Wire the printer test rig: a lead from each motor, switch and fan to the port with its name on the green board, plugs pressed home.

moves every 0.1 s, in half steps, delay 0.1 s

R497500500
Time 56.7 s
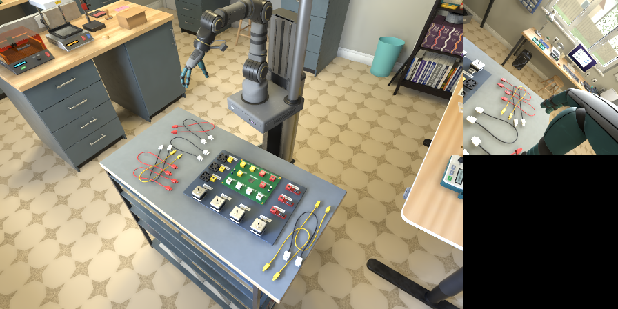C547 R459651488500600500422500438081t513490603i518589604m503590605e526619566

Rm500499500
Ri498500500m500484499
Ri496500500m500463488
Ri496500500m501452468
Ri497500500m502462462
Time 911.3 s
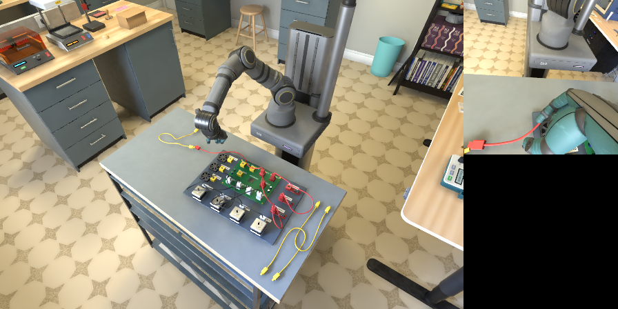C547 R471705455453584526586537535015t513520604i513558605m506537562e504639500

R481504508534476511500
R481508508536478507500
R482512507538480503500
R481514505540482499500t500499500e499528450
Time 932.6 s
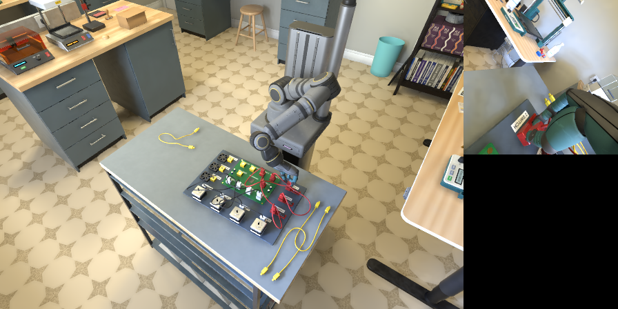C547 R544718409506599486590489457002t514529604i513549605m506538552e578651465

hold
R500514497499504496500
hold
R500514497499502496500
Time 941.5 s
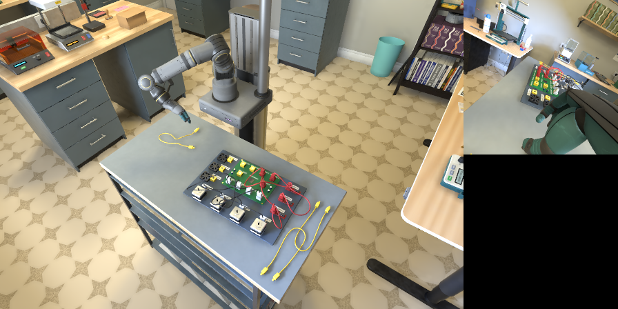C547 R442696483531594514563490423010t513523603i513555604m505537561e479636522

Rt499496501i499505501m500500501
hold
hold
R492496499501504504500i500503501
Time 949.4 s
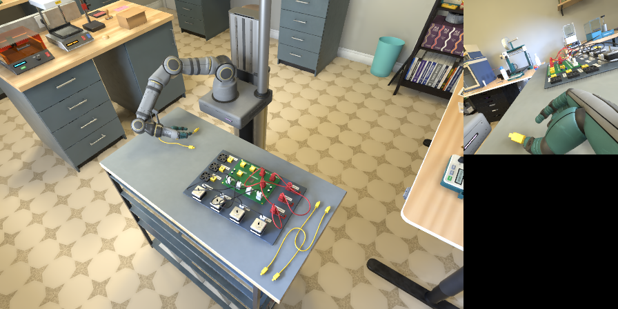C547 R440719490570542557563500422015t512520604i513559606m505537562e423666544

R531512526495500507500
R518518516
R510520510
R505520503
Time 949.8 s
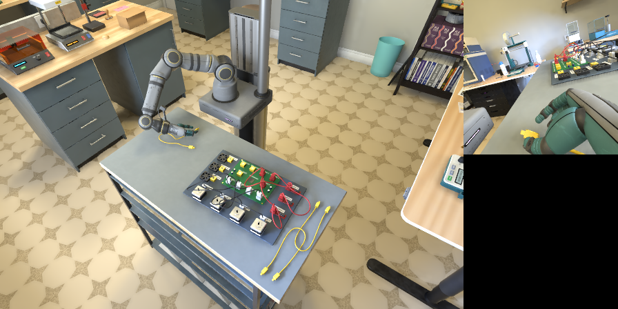C547 R445721495568547556563500423015t512520604i513559606m505537562e423660548

R504514502
R501508502
hold
hold
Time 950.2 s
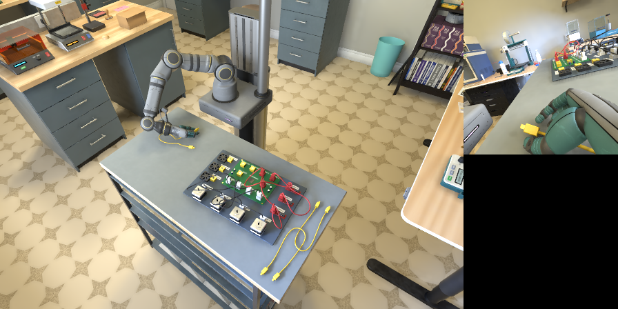C547 R446724495568547556563500423015t512520604i513559606m505537562e423662548

hold
Rt501502501i500496500
Rt500504501i500494500
Ri500494500
Rt500505500i500494500
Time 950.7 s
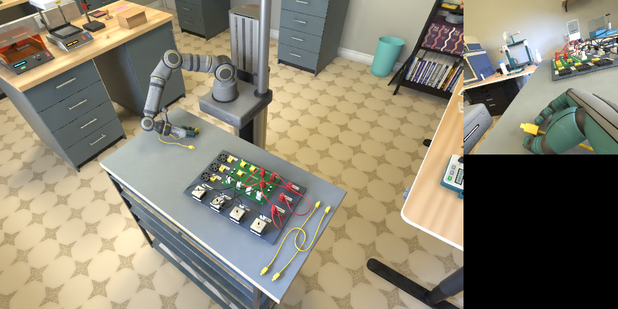C547 R446724496568547556563500423011t513522605i513555606m505537562e423662548

Rt500506500i500494500
Rt500506500i500494500
Rt500502499i500497499
Rt500506498i501493497m500500499
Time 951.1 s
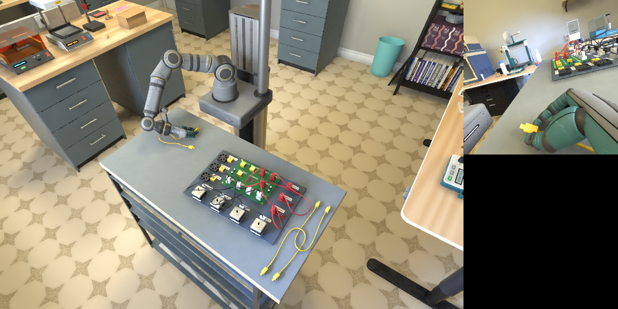C547 R446724496568547556563500423004t513527605i513551606m505537562e423662548

Rt501510496i502489495m500500497
Rt501514495i502487495
R500498500i502489496m500500497
R500492500m500500497
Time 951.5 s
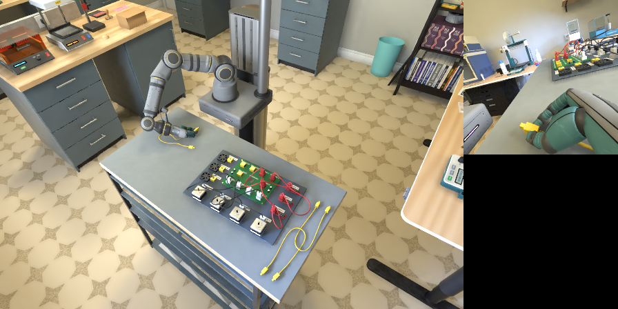C547 R446724496568547556563500423001t513529604i513548605m505537559e423662548

R500482500i502488496
R505466496m500500497
R509452492t502511496
R511446488
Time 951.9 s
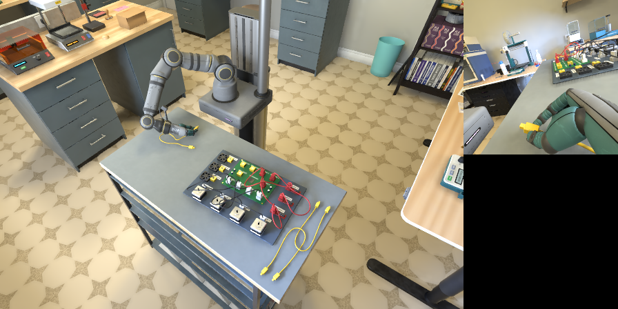C547 R447719495568547556563500423001t512529604i513548605m505537556e424659549

R510452490m500500498
R508470494
hold
Ri502488495m500500498
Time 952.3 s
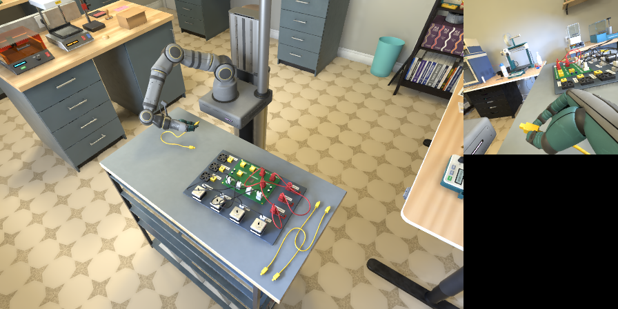C547 R448713494568547556563500423001t513529604i513548605m505537555e426655549

hold
hold
R511488488498498501500
R528476475497498505500
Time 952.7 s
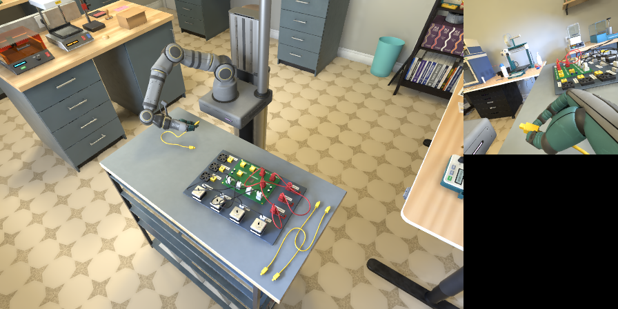C547 R449713493568547556563500423001t513528604i513547605m505537553e426655549

R554458452490496510500
R571448435487494516500
R579440423481494521500
R576440418477494526500
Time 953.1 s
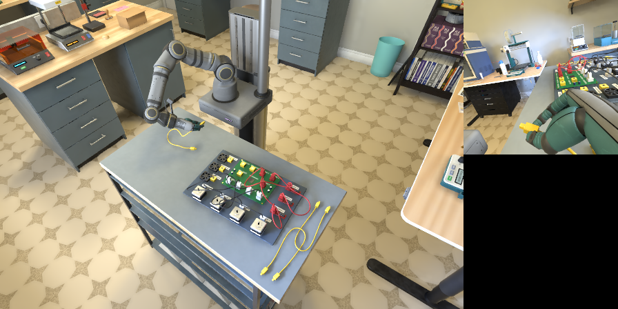C547 R458706485563555555566500425001t513528604i513547605m505537553e429651546

R561448417473494530500
R544458418470496532500
R526470420468496534500
R514478425466496535500
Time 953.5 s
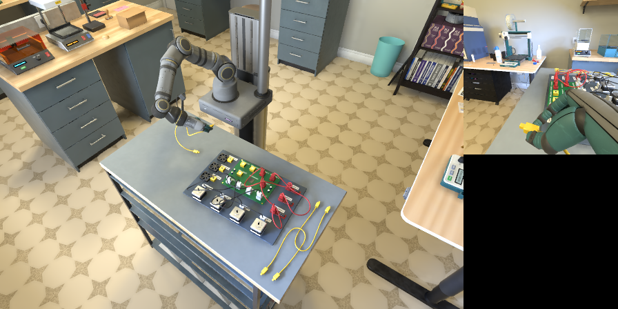C547 R468698470549574546568500427001t513528604i513547605m505537553e437644540

R509482431466496535500
R508486437466498535500
R508486442466498535500
R509488447466498535500
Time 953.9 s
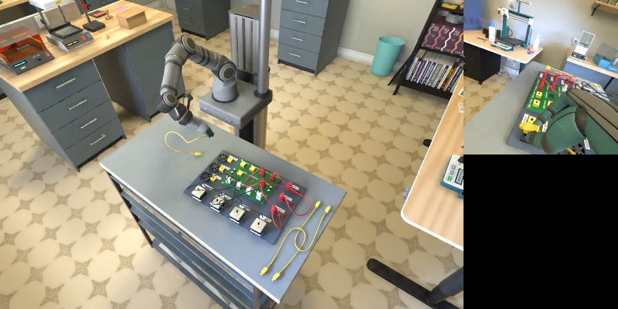C547 R469696456528592528570500429001t513528604i513547605m505537553e444641536

R507488451465496533500
R506488454465498533500
R506490457465498533500
R506490457465498533500
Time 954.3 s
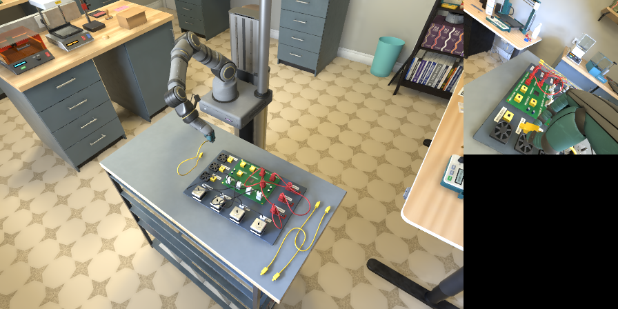C547 R470694446508599509571500430001t513528604i513547605m505537553e449637536

R506492459465496533500
R506492459465498533500
R505492462465498533500
R505494462465498533500
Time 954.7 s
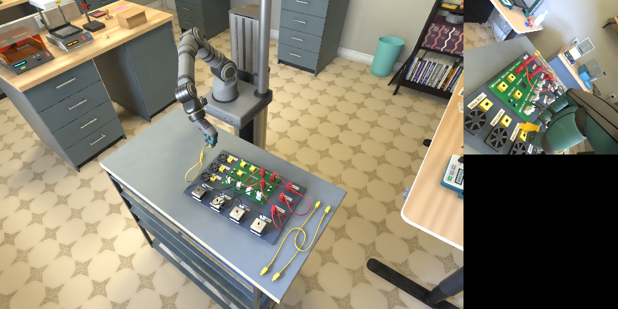C547 R471693438488598487572500431001t513528604i513547605m505537553e454633537

R507502464465498533500
R505512462465498533500
R505524462465498533500
R504536463465498533500
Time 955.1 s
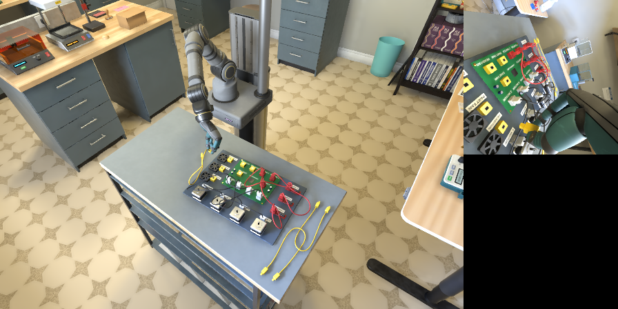C547 R471694431471591470573501432001t513528604i513547605m505537553e458631538

R504544466464498532500
R505548468465498530500
R506554475473498524500
R503558482481498518500
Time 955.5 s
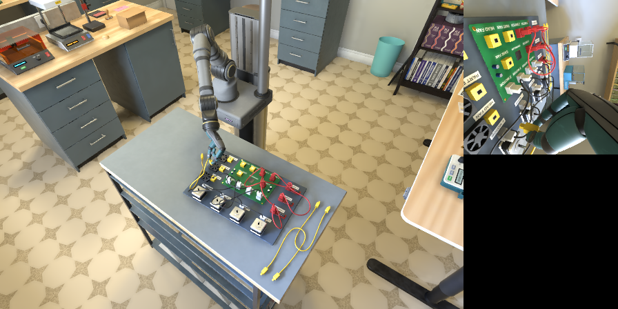C547 R472702424454574450574501433001t513528604i513547605m505537553e467630533

R498554491489498509500
R497542497
R497526500498500501500
R498510501
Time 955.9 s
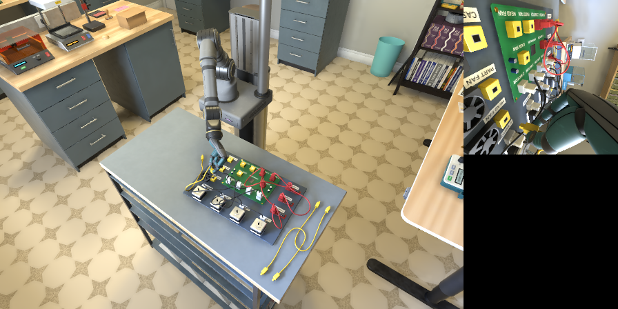C547 R472710422452569446575500434001t513528604i513547605m505537553e471632530

hold
hold
hold
hold
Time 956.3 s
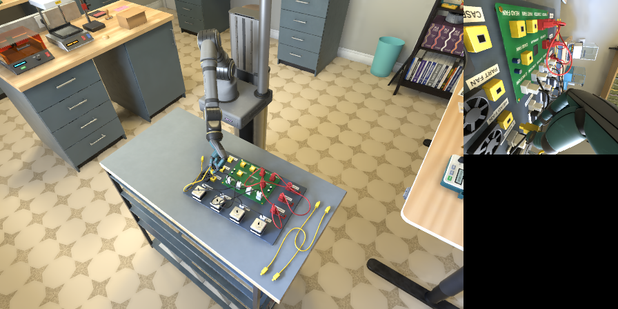C547 R472711423451569446575501433001t513528604i513547605m505537553e471632529

hold
hold
hold
hold
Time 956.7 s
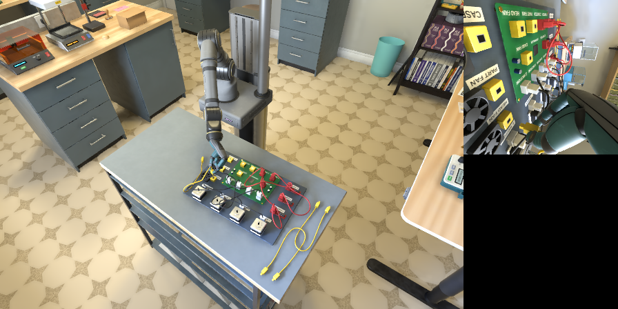C547 R472711423451569446575501433001t513528604i513547605m505537553e471632529

hold
hold
R498504501497496500500
R497510503493492498500t502514495i502487494m500501500
R495516504489486496500t502515495i503486494
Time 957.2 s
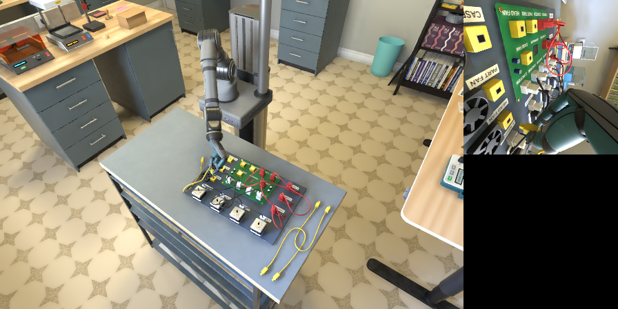C547 R472711422452569446575500434001t513528604i513547605m505537553e471632529

R497520505489484496500
R498518504492488496500
R500518503495492497500
R498514501
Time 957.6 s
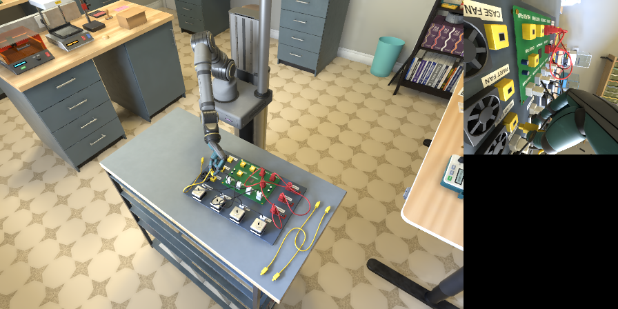C547 R472714423458566438580495440001t513529604i516547605m505538553e464635528

R498510501
R497506500
R498504501
hold
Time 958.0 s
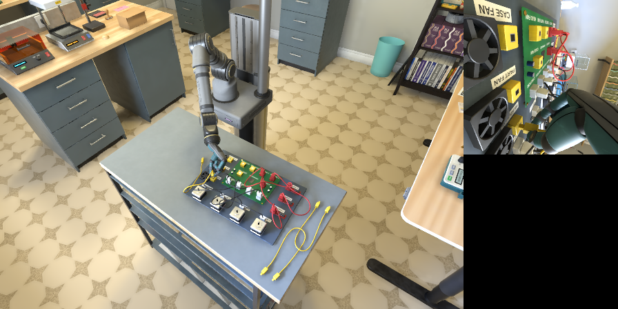C547 R472716423459566437581494442001t512529604i516547605m505538553e463636527

Rt505514495
hold
hold
Rt505512496i500487494
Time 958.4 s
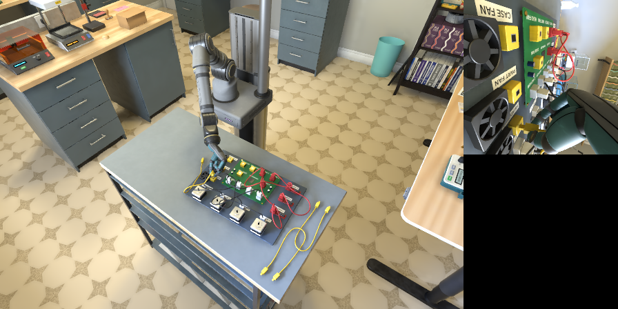C547 R472716423459566437581494442001t512529604i516547605m505538553e463636528

R497500500i499488495
R497496500t505511497
R498494501t505510497i500489496
R500490500t503510497i501491497
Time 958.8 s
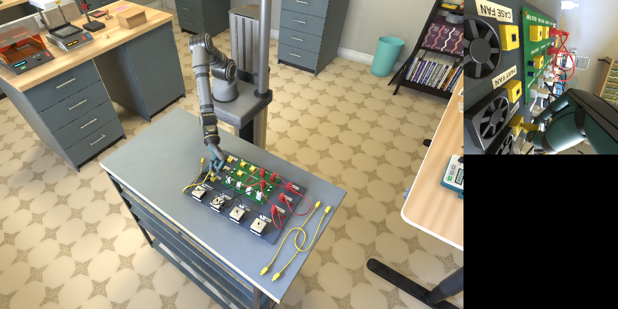C547 R472716423459566437581494442002t514529604i513547605m505538553e463636528

R500488500
Rt500510497
R498492501
hold
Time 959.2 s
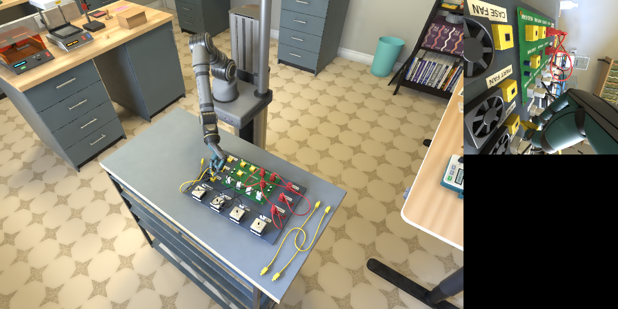C547 R472714423459566437581494442002t517529604i513548605m505538553e463635528

R498496501
Rt499509497
hold
hold
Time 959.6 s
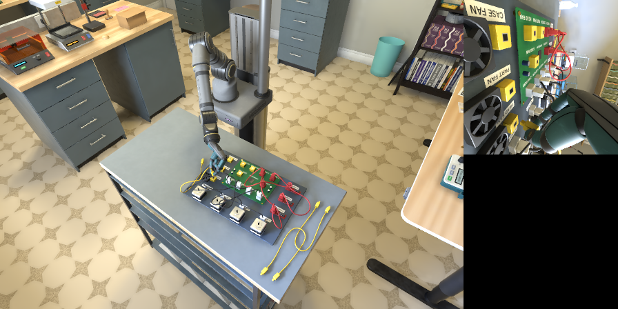C547 R472714423459566437581494442002t516529604i513548605m505538553e463635529

Rt498507498i501492497
R497500503
Rt498506498i501493497
R495498504i501494498
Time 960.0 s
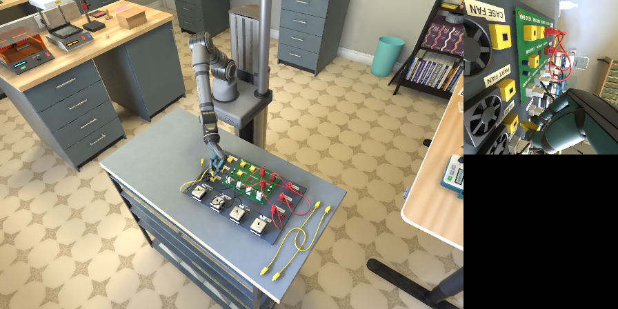C547 R472714423459566437581494442002t515528604i513548605m505538553e462635529

Rt499505498
hold
Rt500505499i501494498m500499501
hold
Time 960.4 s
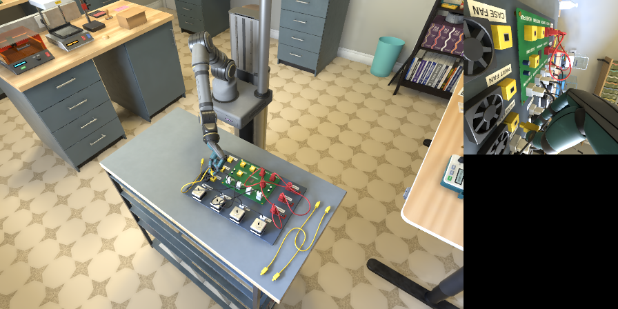C547 R471714423459566437581494442002t514528604i513548605m505538553e462635529

hold
R502502499499502506500t500507498i501493498
R502506496498502510500t500508498m500501499
R503508495497502513500i501492498
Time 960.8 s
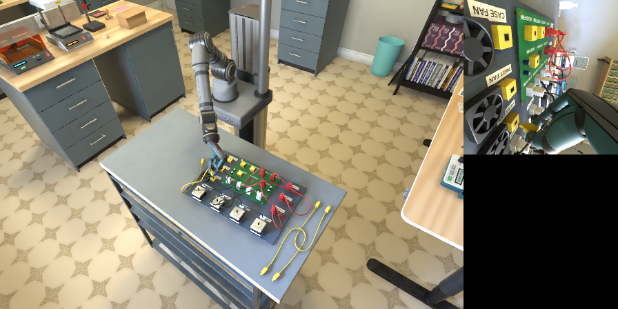C547 R471714423459566437581494441002t514528604i513548605m506537554e463635529

R500508497496500511500t500508498i501492497
R500508500498500507500i501491497
R498508501
hold
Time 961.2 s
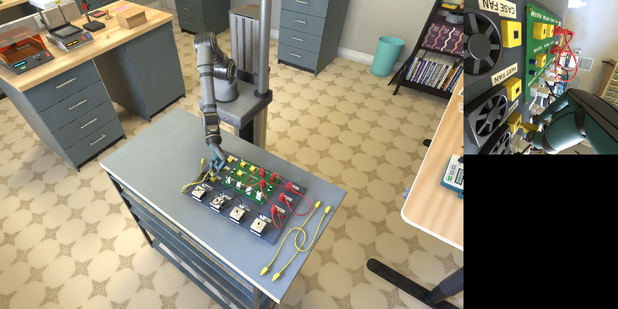C547 R472716422454562436581499441002t513528604i513548605m506538553e468635527

R497504500
hold
hold
hold
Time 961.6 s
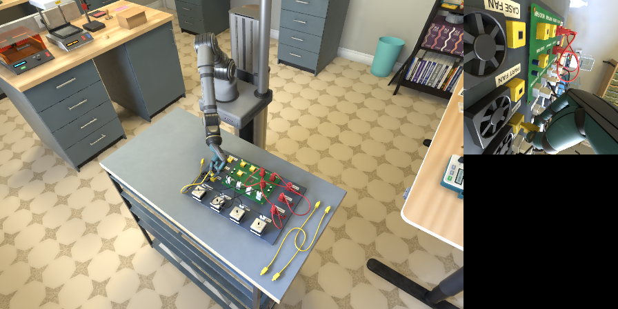C547 R472716422454561436581499441002t513528604i513548605m506538553e468635526

Rt502509497
R500502500i502491496
hold
R501502502i502490496
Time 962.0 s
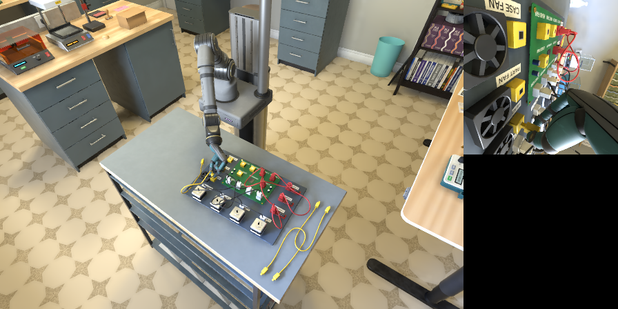C547 R472716422454561436581499441002t513528604i514548605m506538553e468635526

R498502501
R498502501
hold
hold
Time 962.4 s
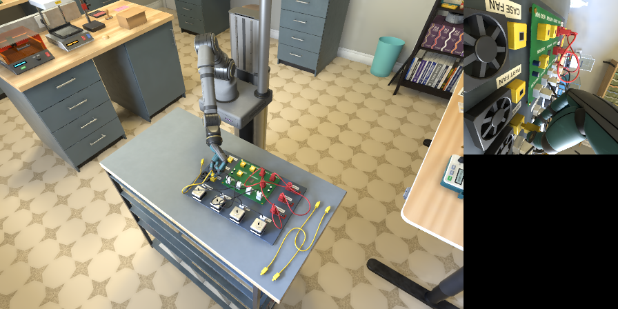C547 R472716422454561436581499441002t513528604i514548605m506538553e468635526

R498502501512500493500
R497502500525500483500
R496502498532500476500
R493498498534502475500
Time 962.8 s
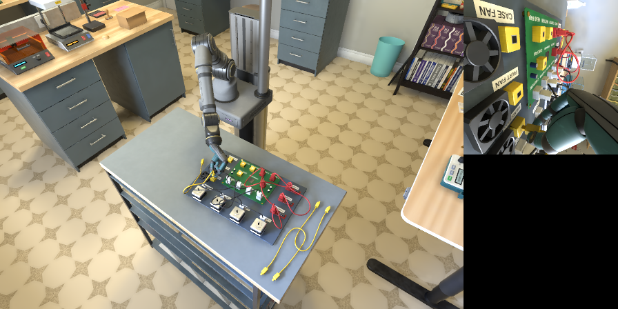C547 R473717423458569442581499441002t512528604i514548605m506538553e465636527

R492494496532502476500
R492494496532500476500
R493494498522500482500t503510497i501491497
hold
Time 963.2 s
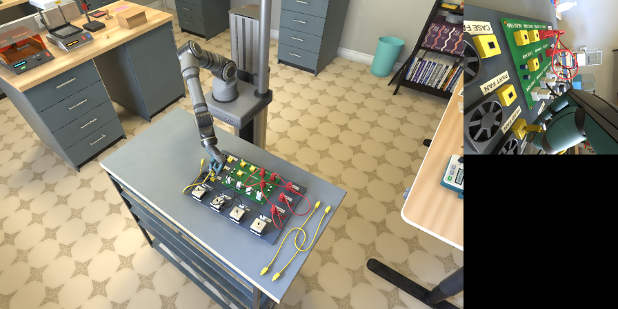C547 R472717422468585457580500440002t512528604i514548605m506538553e450643527

hold
hold
hold
hold
R497500500511500491500
